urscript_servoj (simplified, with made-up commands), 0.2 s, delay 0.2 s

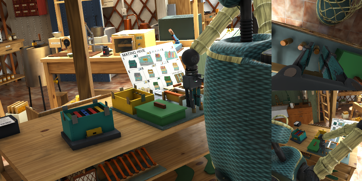R joints 142 36 34 138 -71 -51 77, 491 -159 60, 0 0 -100, 4 100 0, 28. Torso joints 598. Base. Camera -738 1053 654, 78 -55 -28, -60 -79 -10
servoj([2.4836, 0.6370, 0.5958, 2.4112, -1.2430, -0.8836, 1.3391])
rq_move(192)
set_torso([0.598])
set_base([0.000, 0.000, 0.0000])

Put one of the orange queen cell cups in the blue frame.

servoj([2.4830, 0.6294, 0.5930, 2.4138, -1.2559, -0.8764, 1.3522])
rq_move(237)
set_base([0.000, 0.000, 0.0001])
